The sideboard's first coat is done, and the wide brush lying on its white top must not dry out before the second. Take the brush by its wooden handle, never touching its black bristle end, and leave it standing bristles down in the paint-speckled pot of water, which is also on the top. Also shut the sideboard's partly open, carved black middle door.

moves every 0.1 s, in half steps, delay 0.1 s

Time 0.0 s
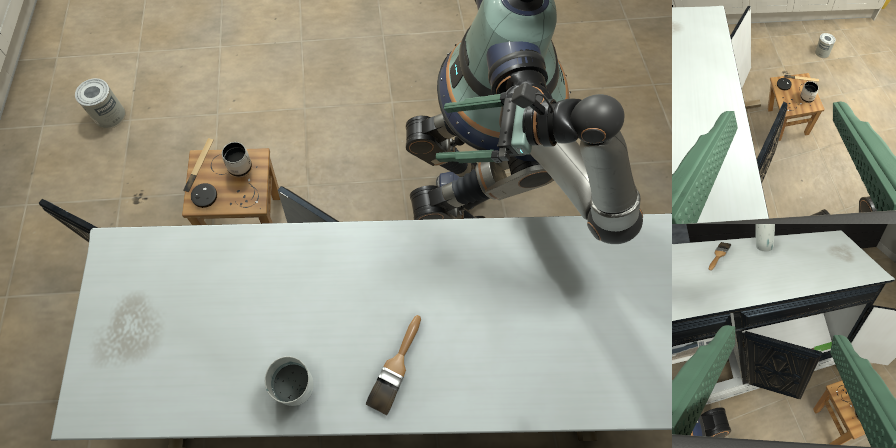C567 R530678474464546419408498539080e535707563 L541679366421555529521480596080e622707336

hold
L501510493497500500500
L500522482493502499500
L502532473484506500500
L502536470476510497500
L501540469470512498500
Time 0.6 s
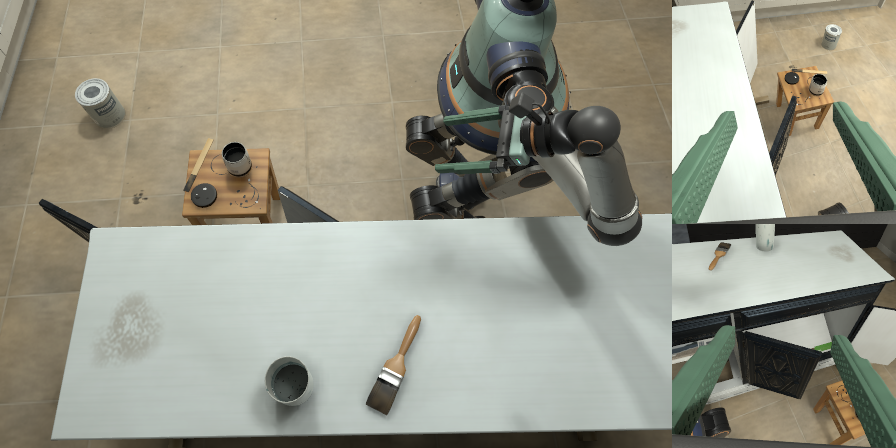C567 R530678474464546419408498539080e535707563 L541684362422557527524488596080e624710336

L500542466469512497500
L502544464467514495500
L502544464467514495500
L502542464467514495500
L503542466467516495500
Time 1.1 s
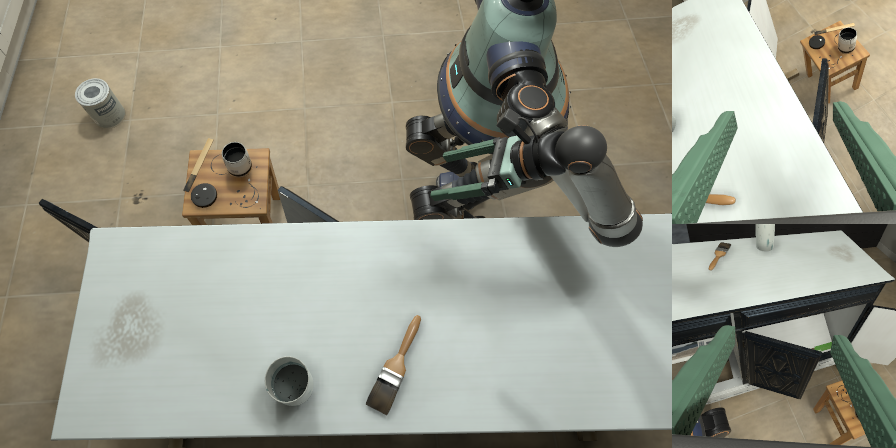C567 R530678474464546419408498539080e535707563 L541696352427567518537516592080e626714337

L503544466467516492500
L502542467468516491500
L500540466470518492500
L502540467470518492497
L502540467471518491500
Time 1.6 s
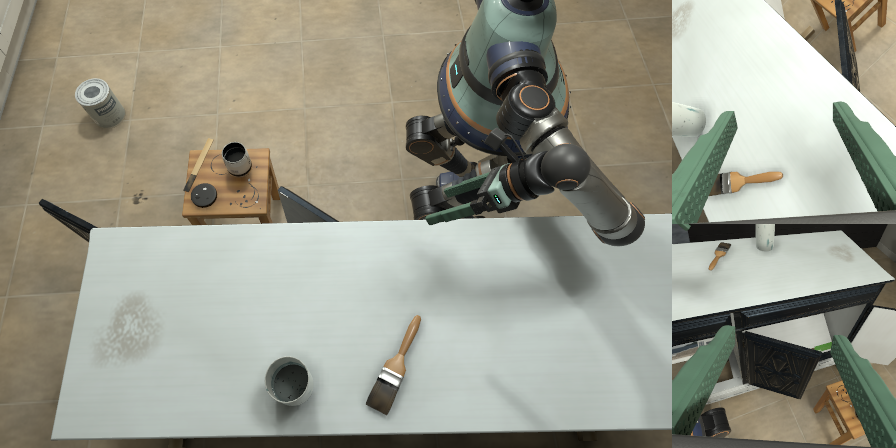C567 R530678474464546419408498539080e535707563 L541707343434575508553539576080e629716338

L501540469469518489496
L501540469471518491500
L502540467472520489496
L502538467471520488500
L501538469472520486496
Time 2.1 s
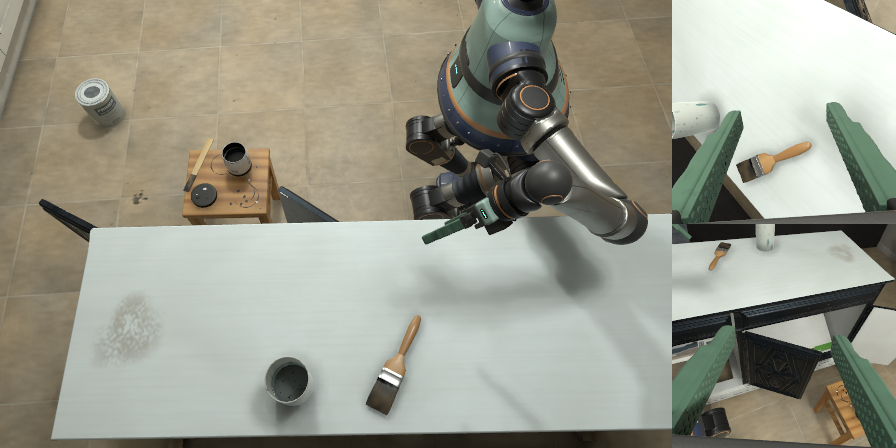C567 R530678474464546419408498539080e535707563 L542719334442581497569551552069e631717339

L501538472474520488500
L499538470475522486496
L501536472475522486500
L499536473475522486496e497502497
L499536473475522483500
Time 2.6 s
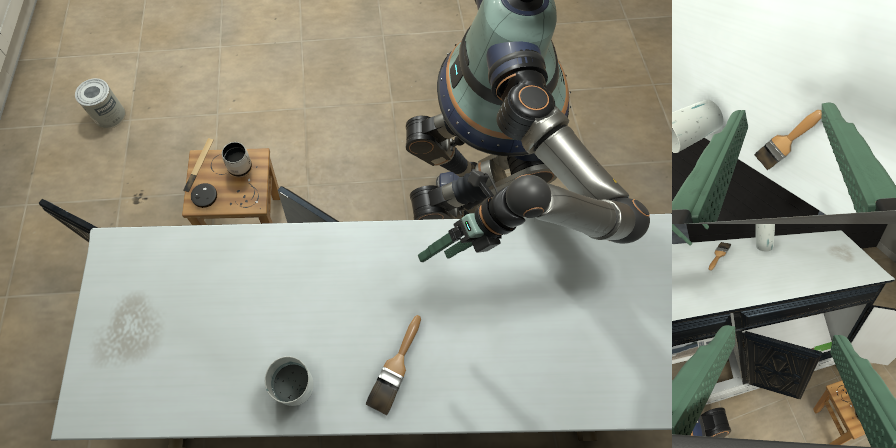C567 R530678474464546419408498539080e535707563 L542729326451586487583551523058e631716339

L499536473476522482497
L499534473478522483500
L501534474478522483497
L500532476479522482500
L498532477479522482500
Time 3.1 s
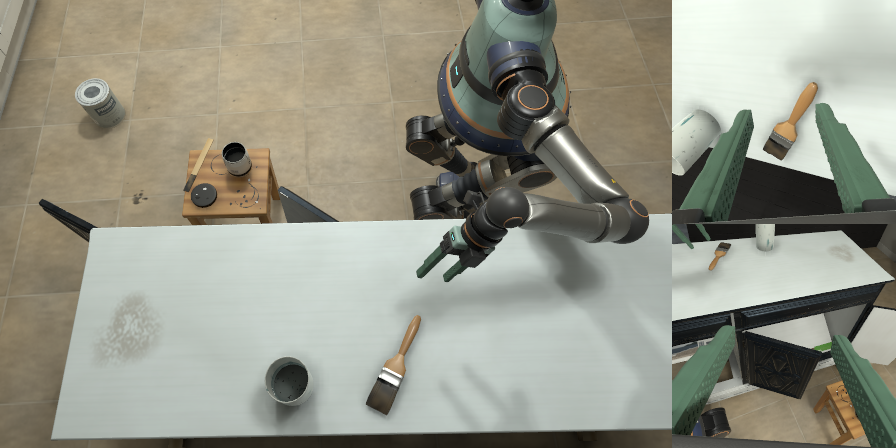C567 R530678474464546419408498539080e535707563 L542739319462589477592538494051e630715339

L498532477480522480500
L498532477480524480500
L498530477481524479500
L499528480483522480500
L497526482484520481500e482498493
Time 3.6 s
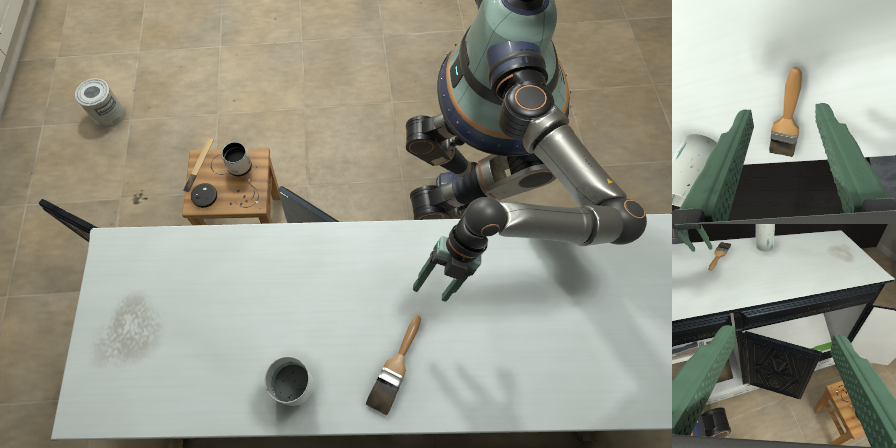C567 R530678474464546419408498539080e535707563 L541747312473591467593516468051e627712337

L497522485487518484500e482504493
L498520487491514487500e488498495
L498520487494510489500e490494496
L498516493495506493500
hold
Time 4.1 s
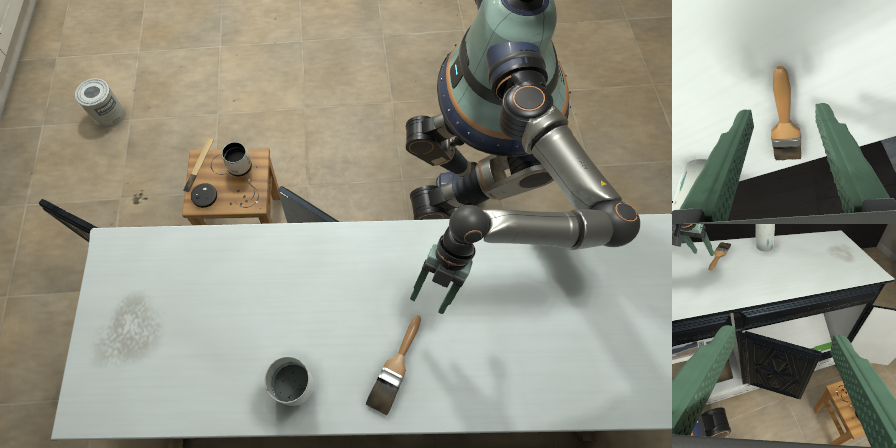C567 R530678474464546419408498539080e535707563 L541754309480590462589500454051e623711336

L498500499
hold
hold
L494504492
L484510476
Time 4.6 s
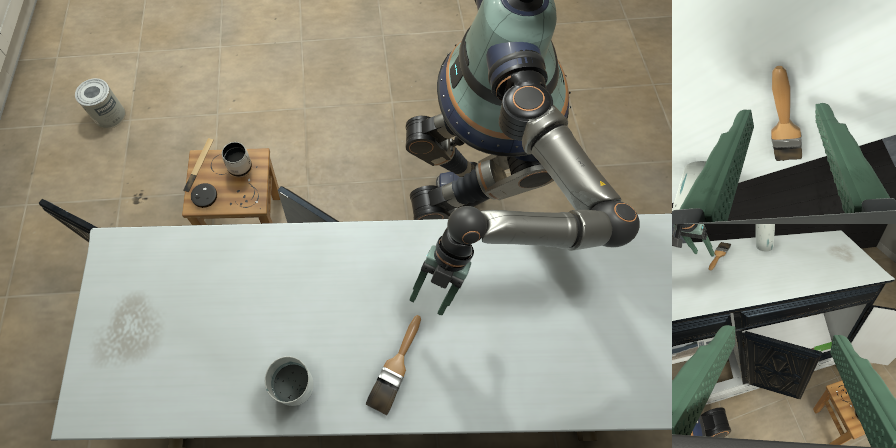C567 R530678474464546419408498539080e535707563 L540754308480590461589500454051e623711335

L477520462
L474532454500502500500
L476542461
L484548476
L492550488
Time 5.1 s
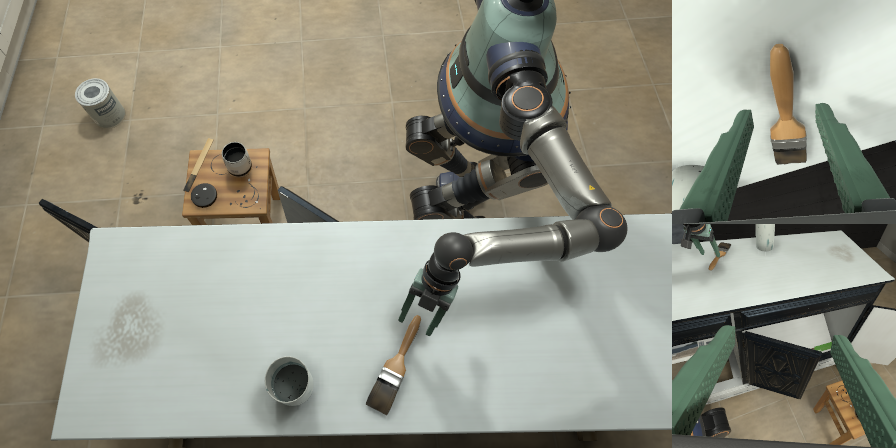C567 R530678474464546419408498539080e535707563 L534762298480590462588500453051e617711333

L497544495
L500536497
L500532500
L500520500
L500508500
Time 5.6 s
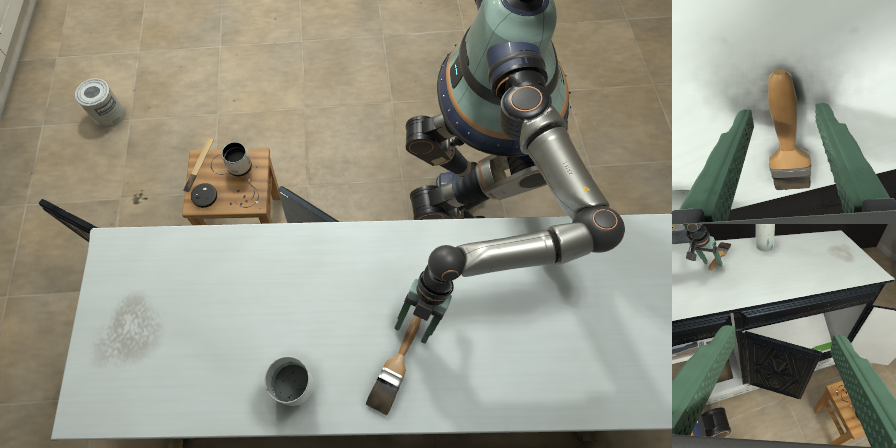C567 R530678474464546419408498539080e535707563 L533773297480590462588500453051e616711333

hold
L500500500500502500460
L500500500500502500460
L500500500500500500460
L500500500500500500461
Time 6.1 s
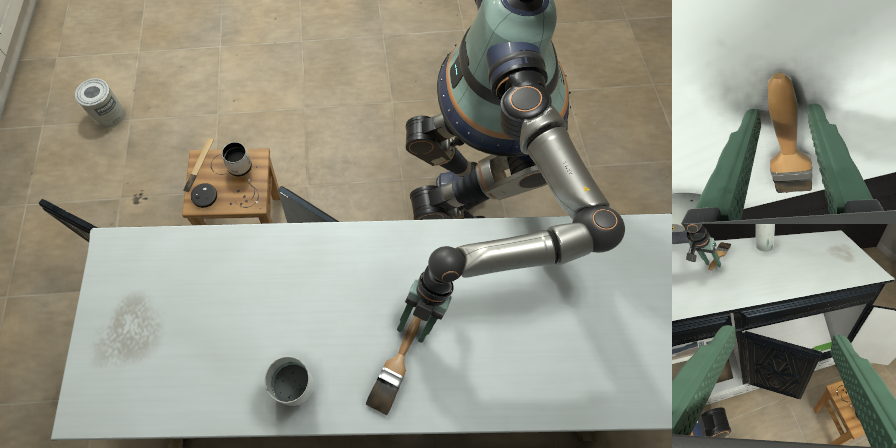C567 R530678474464546419408498539080e535707563 L533774297479590462588500452034e616711333

hold
hold
hold
hold
L499478502500498500500e503508500
L497456500500494503500
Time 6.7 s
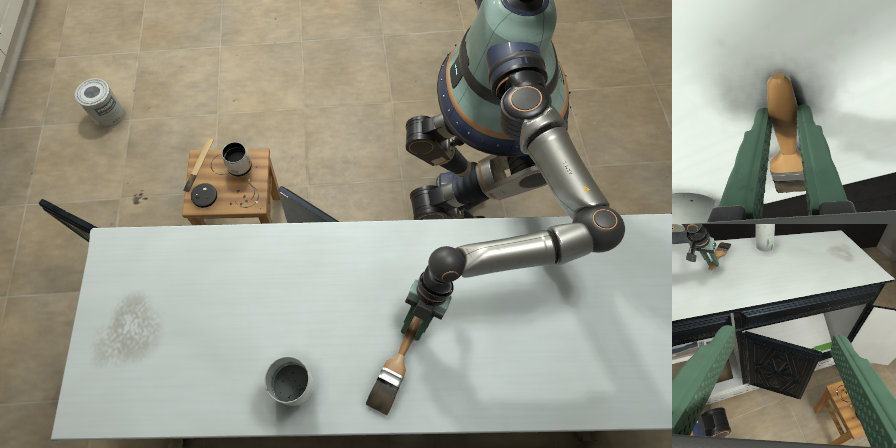C567 R530678474464546419408498539080e535707563 L533773297480590462588500452020e616711333

L494446498502486510500
L493448496501478517500
L491450495503474521500
L490450496504470522500
L488450495504470522500
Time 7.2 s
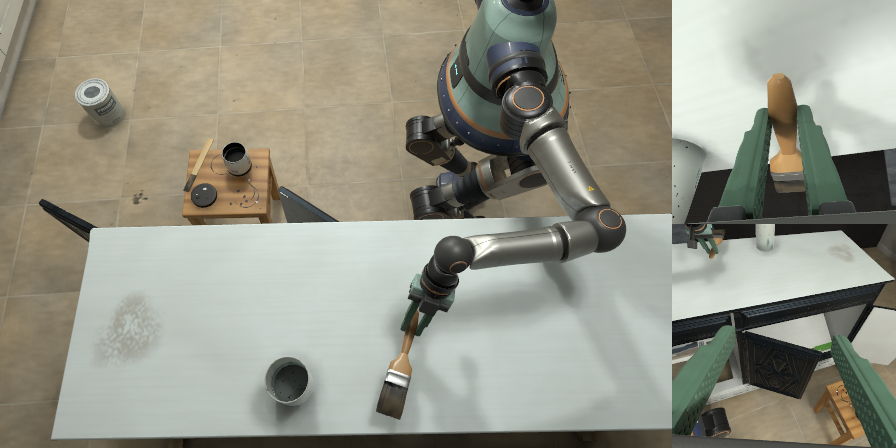C567 R530678474464546419408498539080e535707563 L531759296475588460594513469020e617712333

L487450494504472522500
L485448493506472524500
L482448493506472524500e488512495
L482448493507472525500
L481448491507472525500
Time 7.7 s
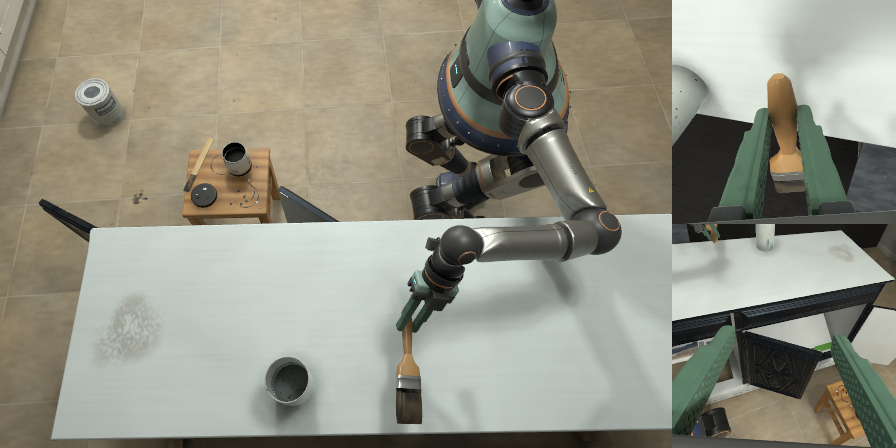C567 R530678474464546419408498539080e535707563 L527745295467584457594535497020e615713333

L480448493507472525500
L478450492507472525500
L479450490507472525500
L477450490509474523500
L475450489510474525500
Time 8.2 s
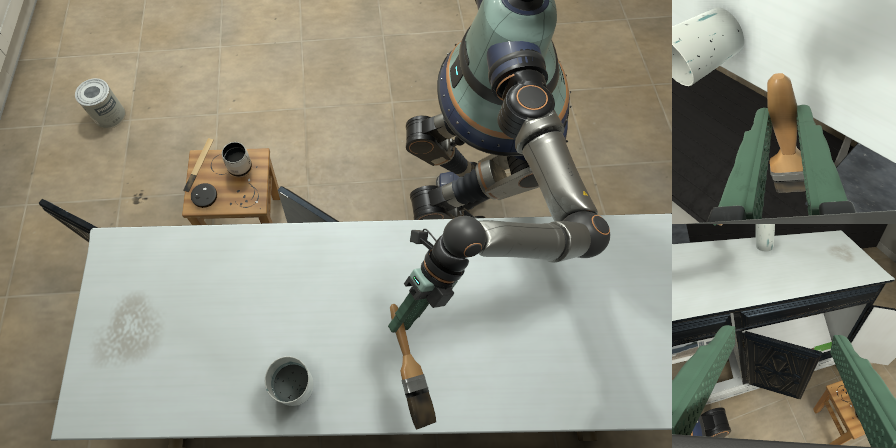C567 R530678474464546419408498539080e535707563 L522731292459579454579555525020e610714331

L475452489510474525500
L475450489510474525500
L472452489510476525500
L471454488512476526500
L471456488512476526500
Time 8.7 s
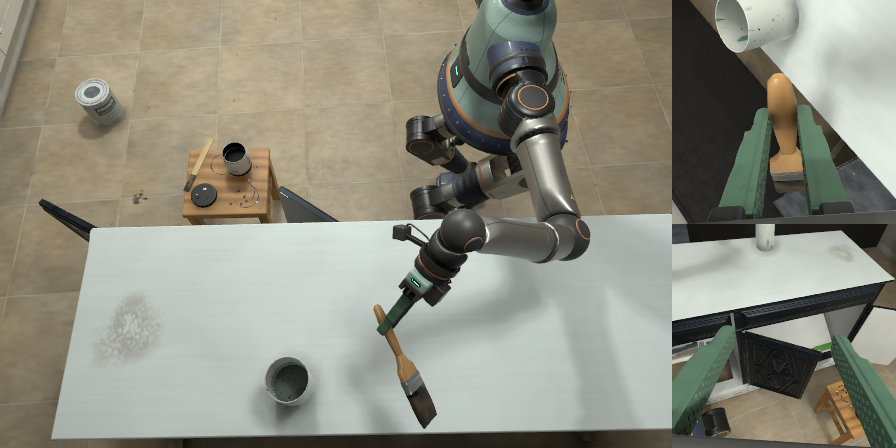C567 R530678474464546419408498539080e535707563 L514717289453574452556567549020e601714330

L471456488512476526500
L469458487512476526500
L469460487512478526500
L466462487513478527500
L466462487515478526500
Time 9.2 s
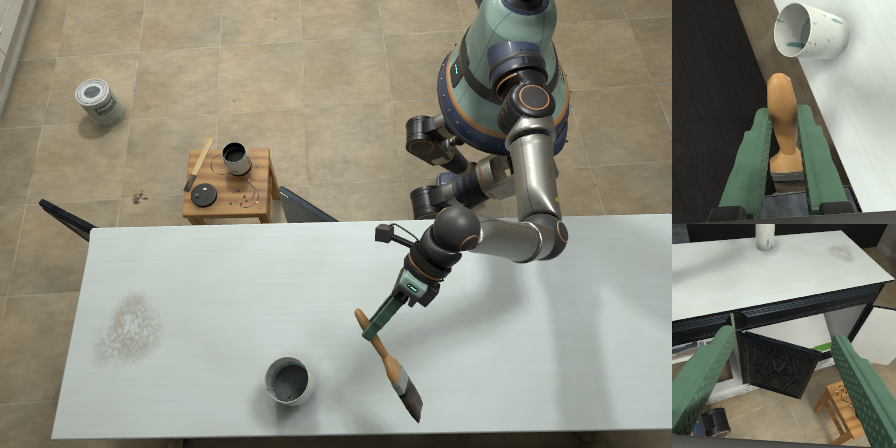C567 R530678474464546419408498539080e535707563 L506705286446568450525570567020e590713330

L466466487515478526500
L465468486515478526500
L465470486516478527500
L465474486516480527500
L463474484516480527500
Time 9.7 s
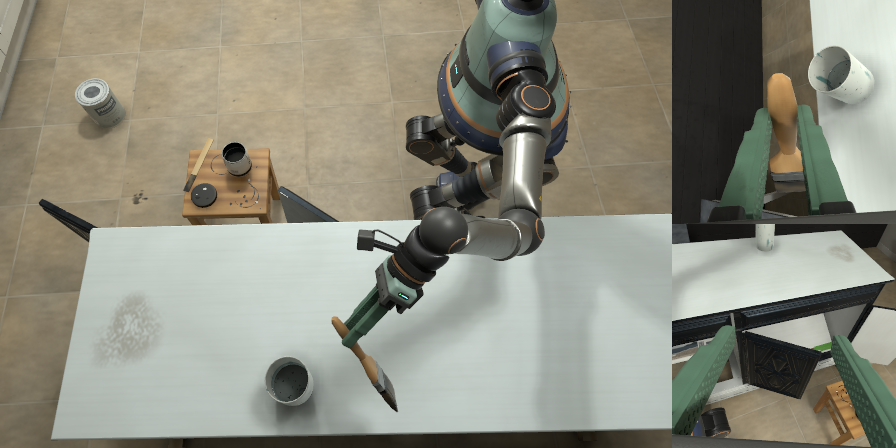C567 R530678474464546419408498539080e535707563 L496697282440561449493560580020e579711332

L463478484516480527500
L463482484516482527500
L462484483518482529500
L462486486519482527500
L462490486519482527500
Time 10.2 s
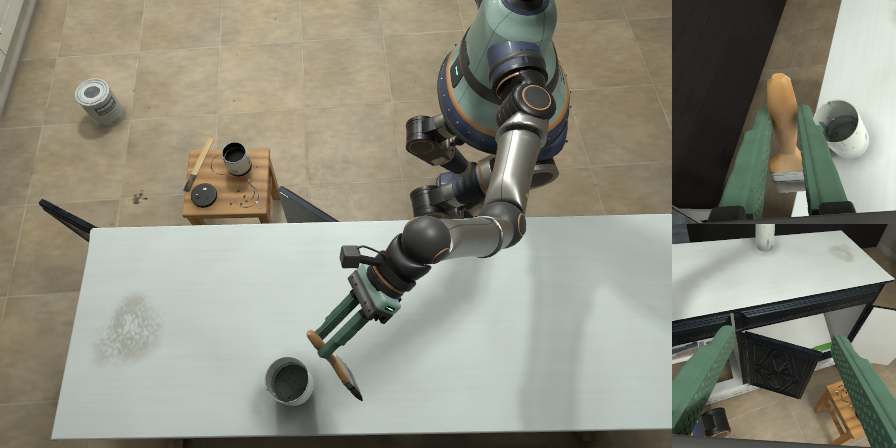C567 R530678474464546419408498539080e535707563 L486691277434554448465539585020e571709335

L461494484519484527500
L462498483519484527500
L463500484519484527500
L464504487516486524500
L466506487514490520500
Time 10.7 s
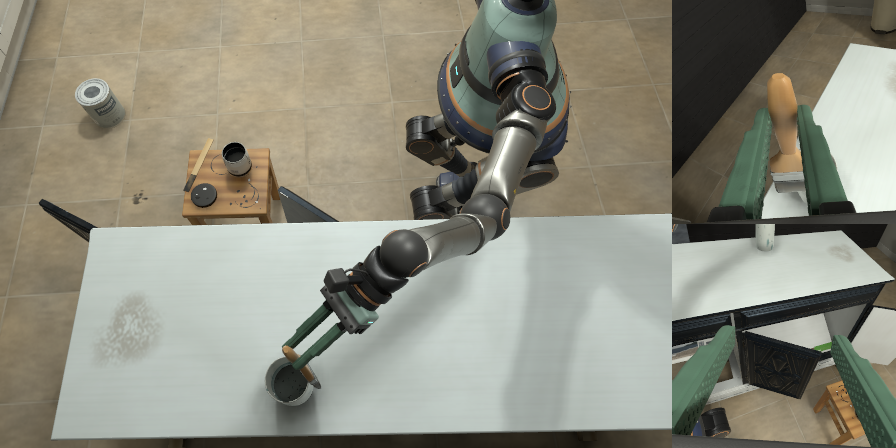C567 R530678474464546419408498539080e535707563 L475690273429546447445512583020e563708338

L468510485511492515500
L471510488506496508500
L481506494503498503500
hold
L500500500
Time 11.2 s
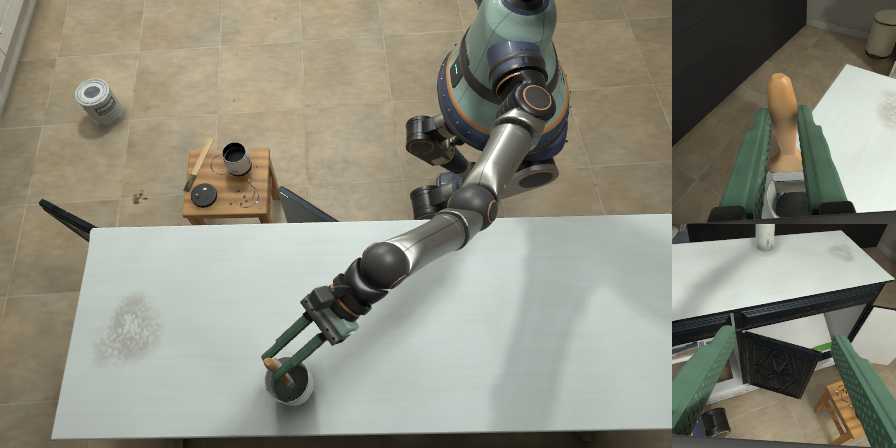C567 R530678474464546419408498539080e535707563 L468693270428544447441500581020e558705341

hold
L500504500
L500516500499500502500
L501532498
L503550500
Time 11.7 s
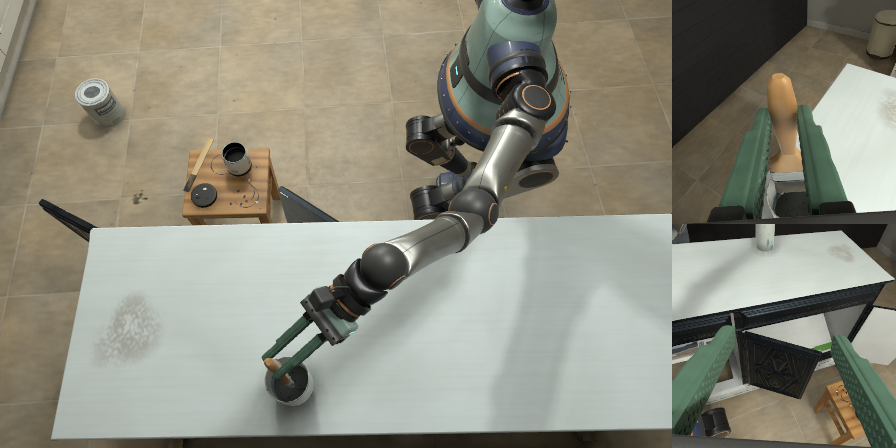C567 R530678474464546419408498539080e535707563 L468695270427543446441500580020e558707341

L506562502499500502500
L509566505496500505500
L515566507496500507500
L516560512496500507500
L516554512495500506500
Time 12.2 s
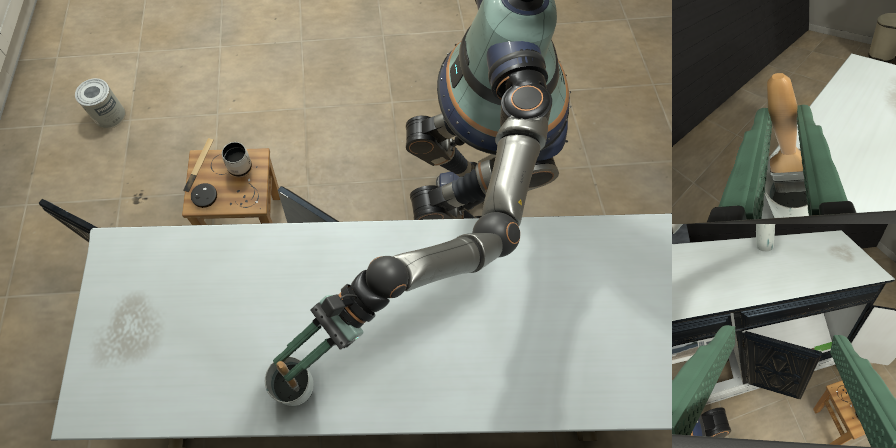C567 R530678474464546419408498539080e535707563 L471713272426538445440500580020e571719334

L514548512495500506500
L512542510496500505500
L510536506497500503500
L509532505
L506528505499500502500
